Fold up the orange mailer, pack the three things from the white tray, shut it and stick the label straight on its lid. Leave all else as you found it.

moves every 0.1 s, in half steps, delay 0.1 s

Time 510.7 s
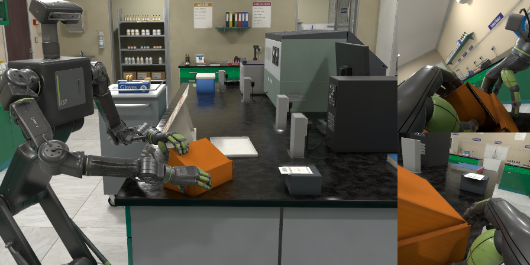C515 R495641604529579555593463503073t515502624i521591625m504591625r487591621l472593608e386599563 L479619629552568448452574548045t515482625i521422625m504422625r488423622l472426610e406622730

R481504509500514500500 L490508508520504518500m500499500r500498500l500498500
R481502509500512500500e488486476 L490508508517502515500
R487498509e493492486 L492506508515500514500t500500499i500499500m500498500r500497500l500497500
R494498507 L493502511515500514500t500502499i500497499m500497499r500496500l500496500
R497502503502500501500 L495502511515500514500
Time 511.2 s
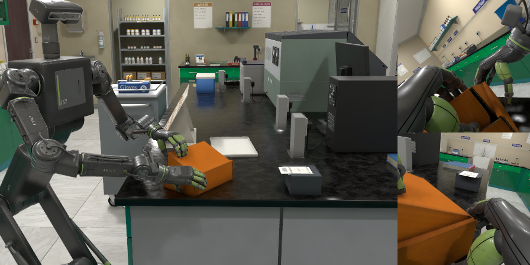C515 R492641606534579551593463495073t515502624i521591625m504591625r487591621l472593608e383597558 L477621632539582459443557560053t515485624i521417626m504417626r488420622l472423610e416617734

R498500499 L495502511515500514500t499506500i500496499m500496499r500495500l500491500
L493508511515500514500i500498500m500497500
L491516510515500512500t500506500i499496500m500496500r500495499l500492499
L489520510515500514500i499497501m500497501e521486499
L489520510515500514500t500504501i499497501m500497501r500497500l500496499e523486498
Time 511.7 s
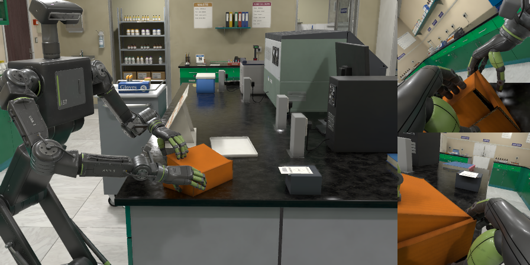C515 R492641606534578552593463494073t515502624i521591625m504591625r487591621l472593608e383597558 L475624635528592471437540567067t515492624i521409625m504410625r488413622l472412609e423614733

L492522506515500514500e519492491
L495522505515500514500t500502500r500499500
L497516503513500512500i500501500
L498512501510500509500i500502500m500503500
L498508499505500505500i500504500m500504500
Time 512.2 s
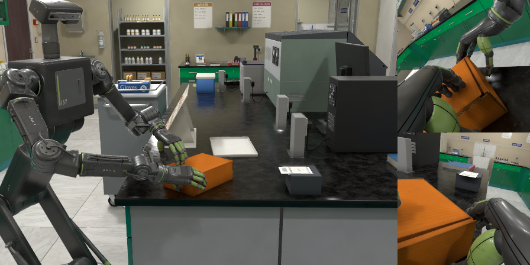C515 R492641606534578552593463494073t515502624i521591625m504591625r487591621l472593608e383597558 L473629637517597484433523571074t515495624i521408626m504405625r488410621l472409608e427612731

L498508501m500505500
L498506501
Lm500506500
hold
L498506501501500502500m501507500
hold
Li501500500m501507500
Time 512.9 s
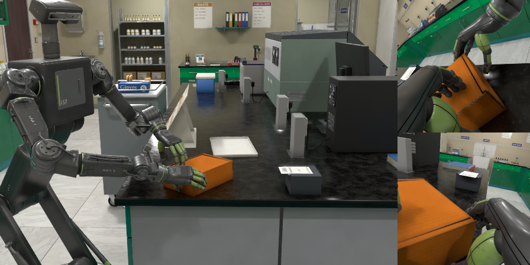C515 R492641606534578552593463494073t515502624i521591625m504591625r487591621l472593608e383597558 L473629636515598484433522571071t515495624i521411626m504407625r488410621l472409608e427612730

R498500499 L496504501m500507500
R503492490 L496488501m500508500
R505484481498498499500t500506500i500494500m500494500r500493500l500495501 L502470501500498500500t500493500i500505500m500509500r500506500l501506501
R500476475491492502500t500512500i500488500m500488500r500487500l500488501 L529452491496490491500t500487500i500511500m500513500r500512500l501514501
R494468476482486506500i500488500m500488500r500487500l500487501 L556444484494480482500t500488500i500511500m500512500r500512500l500513500
R492464475480484507500t500511500i500488500m500488500r500488500l500488500 L573446482494474476500t500489500i500511500m500506500r500511500l500509499
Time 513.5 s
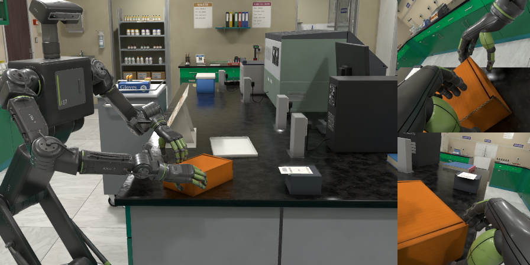C515 R493637602531581550593464500057t515510625i521582626m504583625r487582621l473584609e385591554 L478622635520597484430525567052t515487624i521418626m504421625r488419622l473419610e431611726

R492464475480484507500t500510500i500488500m500488500r500488500l500488500 L580456480492474475500t500497500i500505500m500504500r500505500
R490466475478484506500t500509500i500488500m500488500r500488500l500488500 L584472481492474477500t500498500i500505500r500504500l500501500
R490466475478482506500t500510500i500489500m500489500r500493500l500494500 L588484480492474475500t500501500i500502500m499500500
R492466475480482507500t500510500i500494500m500495500r500495500l500495500 L590498480492474475500t500494499i499505499m500501500r500501500
R492466475480484507500t500501500m500499500r500497500 L590510482492474475500t500498500i500502500e502502453
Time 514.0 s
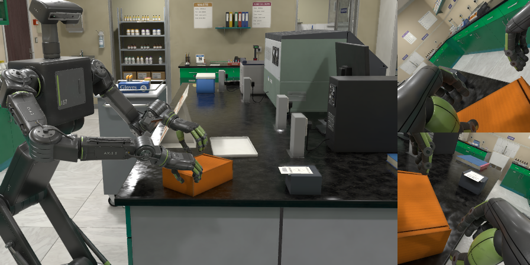C515 R490627594519591536594472521025t515525625i521565626m504565625r487566621l473568609e387581549 L502612630544589486424545546039t515481624i521427626m504426625r488427622l473425609e434611712

R492466475480484507500t500507498i500495499m500496499 L588520486492474475500t501492499i500504499m500503500e500500452
R492466477480484507500t500502499i500498499m500499499 L590524489492474475500t500501500i500498500m500501500e502498447
R492466477478484506500t501509498i500496499m500497499 L589528491492474475500e513486450
R492466477478482506500t500501501i500502501m500500501 L589530491492474475500e519476443
R492466475480482507500t500502500i500499500m500499500 L589532491493480480500m500499500e520470433
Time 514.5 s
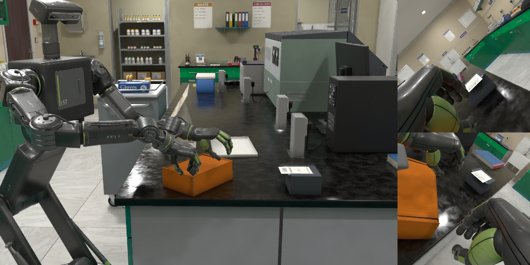C515 R488618586509598519590484540013t516533623i521560625m504562624r487563621l473566609e390571547 L528618627565576494427564523035t515478624i521428625m504428625r488427622l473425609e437608698

R492468477479484509500t499496501i500502500m500501500 L584532489494486484500e522462431
R492468477480484507500t499498500 L551520495496492491500
R491468479480484505500
R493480488486490505500
R497492497
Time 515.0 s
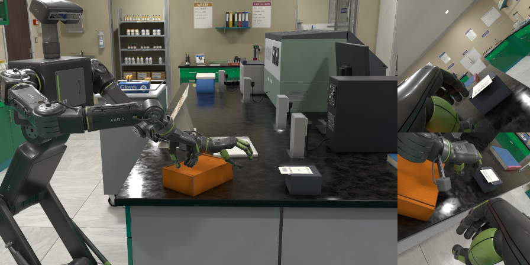C515 R486609579501600501584499555017t515531624i521562625m504563625r487563621l473566609e393563547 L542622625572569498432571515036t515479624i521428625m504427625r488427622l473425609e440603688

R500500500500500500500
hold
R498502501
hold
hold
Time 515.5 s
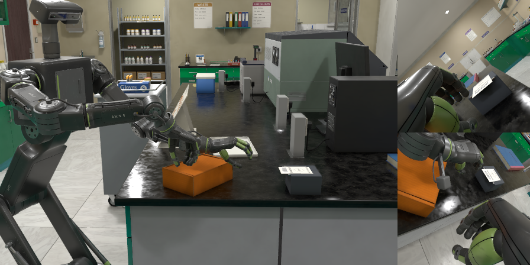C515 R486609579500600500583500555017t515531624i521562625m504563625r487563621l473566609e394563547 L542622625572569498432571515036t515479624i521428625m504427625r488427622l473425609e440603688

L499502502
hold
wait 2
L499500504
L498500506 B500500499
L500500508500498500500 B500500497
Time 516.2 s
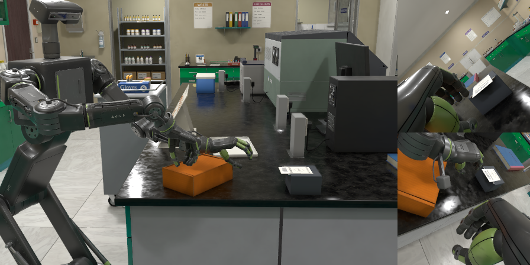C515 R486609579500600500583500555017t515531624i521562625m504563625r487563621l473566609e393563547 L542622626572569498432571515036t515479624i521428625m504427625r488427622l473425609e440603689

L499500512 B500500496
L500500516500498500500 B500500494
L503500521500496500500 B500500493
L502500523500496500500 B500500491
L503500528500496500500 B500500490
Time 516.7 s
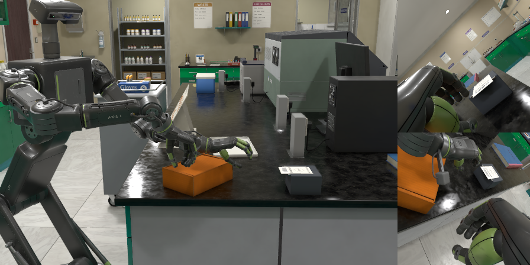C515 R484609576500600500585500553017t515531624i521562625m504563625r487563621l473566609e391563546 L542622626572569498431571514036t515479624i521428625m504427625r488427622l473425609e440604689

L504500530500496500500 B500500489
L504500532500494500500 B500500488
L505502536500494500500 B500500487
L504502538500494500500 B500500486
L505500543500494500500 B500500484
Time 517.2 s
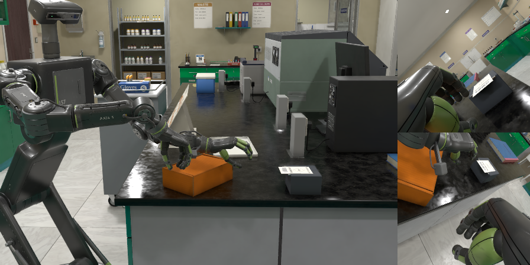C515 R480609570500600500587500549017t515531624i521562625m504563625r487563621l473566609e385563545 L542623626572570498431571514036t515479624i521428625m504427625r488427622l473425609e441606690

L507500545500494500500 B500500483
L506500547500492500500 B500500482
L508500550501492498500 B500500481
L507500552501492498500e503504534 B501500480
L506500555500492500500 B501500480
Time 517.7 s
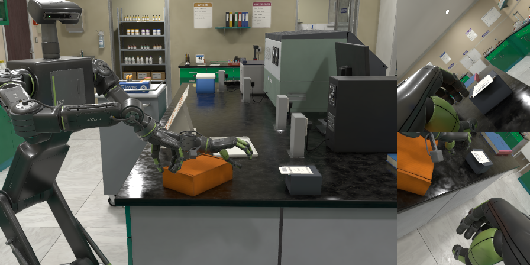C515 R473609561500600500590500543017t515531624i521562625m504563625r487563621l473566609e377563543 L542622626572569498432572515036t515479624i521428625m504427625r488427622l473425609e444608692

L508500556500492500500 B500501479
L509500558500490500500 B500501478
L506500562500490500500 B500500477
L509500560500490500500 B500500477
L509502560500490500500 B500500477
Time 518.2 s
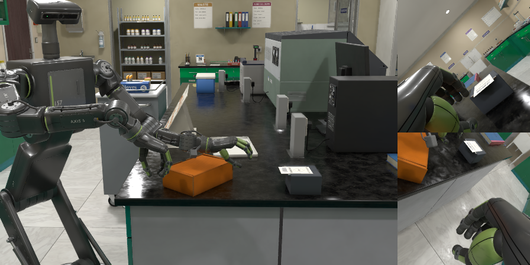C515 R465609551500600500594500535017t515531624i521562625m504563625r487563621l473566609e367563542 L542623626572569498431571514036t515479624i521428625m504427625r488427622l473425609e446609694

L508500562500490500500 B500500476
L508502564500490500500 B500500476
L510500565500490500500 B500500475
L510500565500490500500e501498542 B500500475
L510500565500490500500e503496542 B500500475
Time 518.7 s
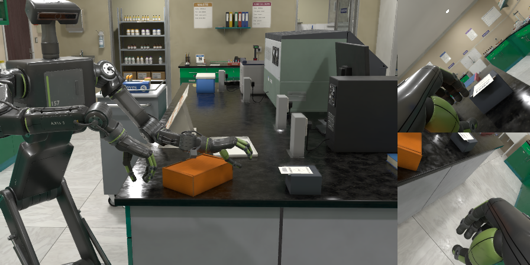C515 R454609541500600500597500526017t515531624i521562625m504563625r487563621l473566609e356563541 L542623626572570498431571514036t515479624i521428625m504427625r488427622l473425609e449610696

L508500564500490500500 B500500476
L508500564500490500500 B501500476
L508500562500490500500 B501500476
L510500563501490498500 B500500476
L508500562501490498500 B500500477
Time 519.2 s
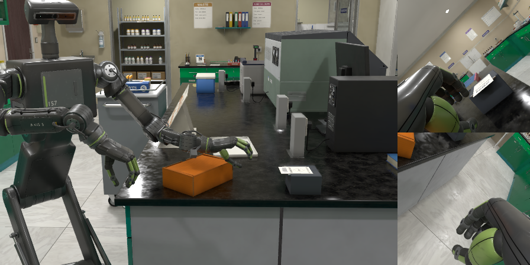C515 R443609533500600500599500517017t515531624i521562625m504563625r487563621l473566609e345563541 L543623626572569498432571514036t515479624i521428625m504427625r488427622l473425609e452610698

L506500562500490500500 B500500477
L507500558500492500500 B500500478
L508500556500492500500e503492536 B500501478
L508500556500490500500e503490534 B500501479
L508502554500490500500 B500500480
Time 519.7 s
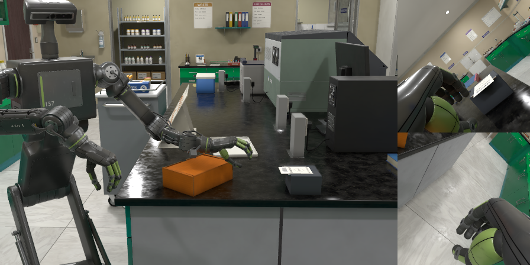C515 R431609526500600500600500508017t515531624i521562625m504563625r487563621l473566609e335563543 L543622626572569498431571514036t515479624i521428625m504427625r488427622l473425609e455609700

L508500550500492500500 B500500481
L506500547502494501500 B500500481
L506500547500494500500 B500500482
L505500545500492500500 B500500484
L506500541500492500500 B500500485
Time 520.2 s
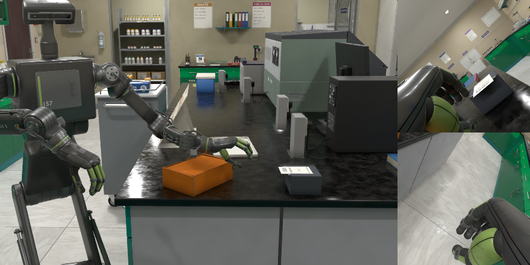C515 R422609521500600500600500502017t515531624i521562625m504563625r487563621l473566609e327563544 L543622627572570498431571514036t515479624i521428625m504427625r488427622l473425609e457607701

L505500536500494500500 B500500486
L503500534500496500500 B500500487
L504500532500496500500 B500500488
L503500528501496498500 B501500489
L502500523501496498500 B501500490
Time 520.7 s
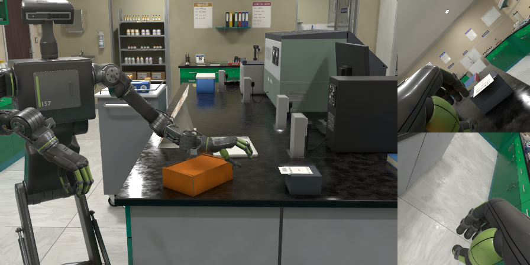C515 R415609518500600500600500497017t515531624i521562625m504563625r487563621l473566609e321563546 L542622626572569498432571515036t515479624i521428625m504427625r488427622l473425609e458606701

L503500519500496500500 B500500492
L501500519 B500500494
L500500516500498500500 B500500495
L499500510500498500500 B500500496
hold
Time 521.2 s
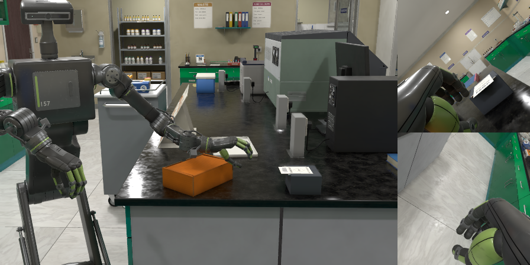C515 R412609516500600500600500494017t515531624i521562625m504563625r487563621l473566609e319563546 L542622626572569498431571514036t515479624i521428625m504427625r488427622l473425609e459605701

L499500504
hold
hold
hold
L532512488
L565522474
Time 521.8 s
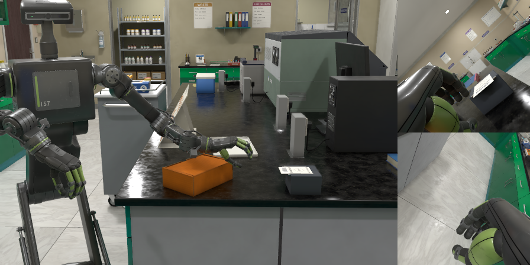C515 R412609516500600500600500494017t515531624i521562625m504563625r487563621l473566609e319563546 L543623626572569498431571515036t515479624i521428625m504427625r488427622l473425609e460605699

L578524473
L578522479
L567516489
L551508495
L526502496
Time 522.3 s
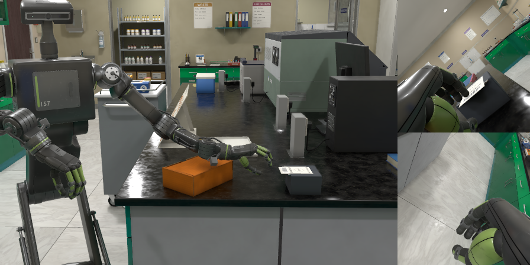C515 R412609516500600500600500494017t515531624i521562625m504563625r487563621l473566609e319563546 L563628620572570498431571514036t515479624i521428625m504427625r488427622l473425609e465604685

hold
hold
L498500501
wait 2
L498500499
hold
L498500499
hold
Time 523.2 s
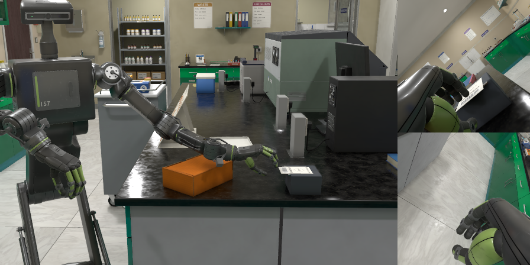C515 R412609516500600500600500494017t515531624i521562625m504563625r487563621l473566609e319563546 L566629620572570498431571515036t515479624i521428625m504427625r488427622l473425609e465604684

hold
L525500498
L549500496r500502500l500503500
L549500496t500496500i500501500m500501500
L535500499i500504500m500504500r500504500l500505500
L520500501m500505500r500504500l500504500
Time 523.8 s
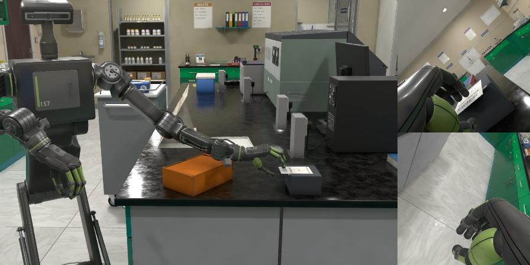C515 R412609516500600500600500494017t515531624i521562625m504563625r487563621l473566609e319563546 L575629619572570498431571515034t515477624i521428625m504428625r488429621l473427609e468600675

L508500502t500497500i500504500m500504500
Li500501500m499500500
L498498499t500493499i500503500m500501500
Lt500501500i500501500r500505500l500505500
Lt500497500i500503500m500503500
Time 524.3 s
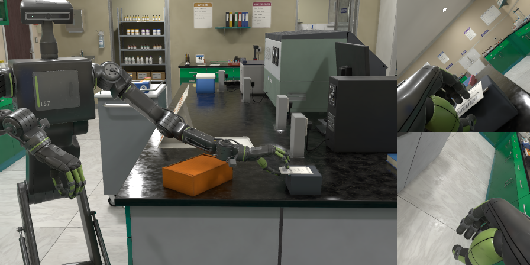C515 R412609516500600500600500494017t515531624i521562625m504563625r487563621l473566609e319563546 L577629619572570498431571515023t515471623i521433625m504432625r488433621l473431609e469599674

Lt500499501i500504500m500505500r500505500l500505500
Lr500505500l500505500
Lt500497500i500504500m500505500r500505500l500505500
Lt500496500i500504500m500505500r500505500l500505500
Lt500496500i500504500m500505500r500505500l500505500
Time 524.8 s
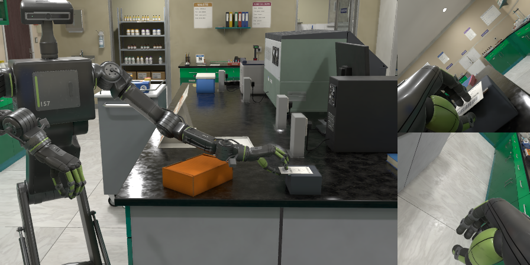C515 R412609516500600500600500494017t515531624i521562625m504563625r487563621l473566609e319563546 L577629619572570498431571515015t515469624i521438625m504438625r488441622l472439609e469599674

Lt500496500i500504500m500505500r500505500l500505500
Lt500496500i500504500m500505500r500505500l500505500
Lt500496500i500504500m500505500r500504500l500504500
Lt500495500i500505500m500500499
L499502502t500497499i500501500m500502499r500502500
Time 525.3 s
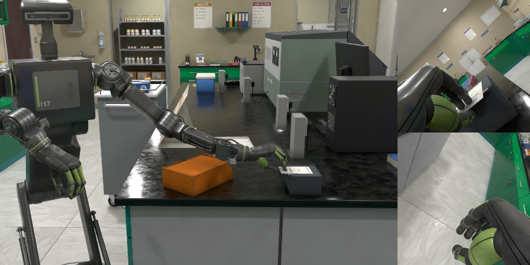C515 R412609516500600500600500494017t515531624i521562625m504563625r487563621l473566609e319563546 L576628619572569498431571515007t515466625i521443626m504444626r488448622l472447609e469599674

Lt500491497i500503498m500503498
hold
hold
L499504502500500500500t501494498
Li500504499
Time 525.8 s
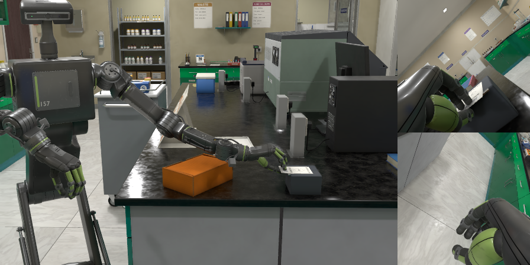C515 R412609516500600500600500494017t515531624i521562625m504563625r487563621l473566609e319563546 L576628619572569498432572515004t515463624i521444625m504444625r488450622l472447609e469599674

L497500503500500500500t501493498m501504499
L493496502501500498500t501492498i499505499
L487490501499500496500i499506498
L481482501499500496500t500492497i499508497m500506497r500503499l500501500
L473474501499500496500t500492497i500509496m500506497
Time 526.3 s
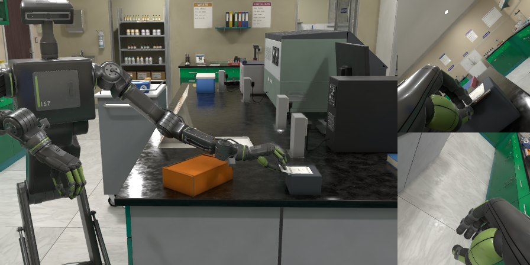C515 R412609516500600500600500494017t515531624i521562625m504563625r487563621l473566609e319563546 L576627619574567498433573514000t516459623i521444625m504445625r488449622l472447609e468600677

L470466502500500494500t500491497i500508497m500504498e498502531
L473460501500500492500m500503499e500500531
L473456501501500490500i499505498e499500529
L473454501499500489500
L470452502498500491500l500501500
